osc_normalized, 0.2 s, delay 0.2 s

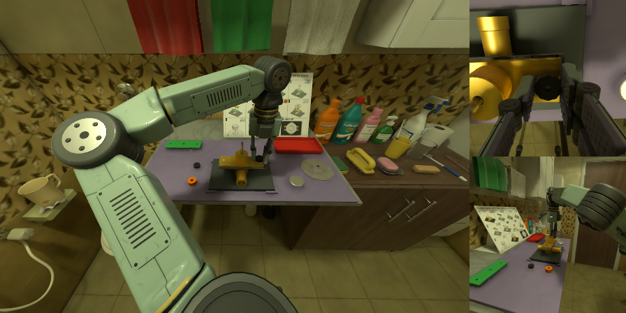R 643 -47 104, 1 0 -100, 1 -100 0, 25. Base. Camera 240 6 439, 76 6 -65, 7 -100 0

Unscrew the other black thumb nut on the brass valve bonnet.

[0.000, 0.000, 0.000, 0.010, 0.002, 0.675, 0.84, 0.000, 0.000, 0.000]
